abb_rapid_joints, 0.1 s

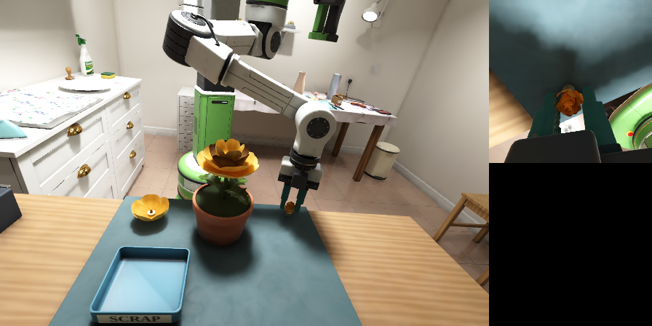R joints 62 89 -113 120 77 -71 100, 776 -93 45, 0 0 -100, -64 -77 0, 27. Torso joints 406. Camera 1136 -459 410, -76 44 -47, 43 89 14
MoveAbsJ [61.7,88.9,-112.9,119.6,77.2,-71.0,99.9], vmax, fine, tool0;
g_MoveTo 27.0;
Set_torso [406.3];

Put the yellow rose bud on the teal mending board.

MoveAbsJ [61.7,88.9,-113.0,119.6,77.2,-71.0,99.9], vmax, fine, tool0;
g_MoveTo 42.0;
